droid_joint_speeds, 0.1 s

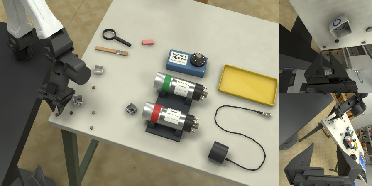R joints -9 -5 139 50 32 37, 253 -170 134, 9 84 -53, 71 32 63, 75. L joints 33 -4 141 29 57 -66, 239 112 29, -13 -56 -82, 97 -23 0, 22. Camera 551 -598 1175, -5 59 -81, 98 18 7

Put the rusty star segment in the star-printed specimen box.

[0.00, 0.00, 0.00, 0.00, 0.00, 0.00, 0.00, 0.01, 0.01, 0.03, -0.05, 0.00, 0.00, 0.70]
